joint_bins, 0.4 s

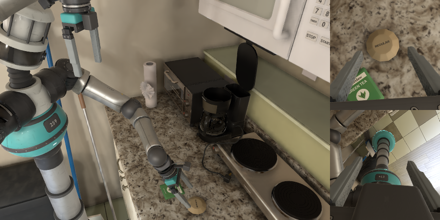R joints 162 7 -118 66 -20 110 -127, 277 1 627, 0 0 -100, 0 -100 0, 80. L joints 52 22 -69 77 26 -71 -114, 558 99 74, 53 9 -84, 18 -98 0, 80. Torso joints 549. Camera 676 -497 907, -28 77 -58, 94 34 0

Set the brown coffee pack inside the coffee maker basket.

128 128 128 128 128 128 128 255 131 118 128 95 131 148 116 255 128
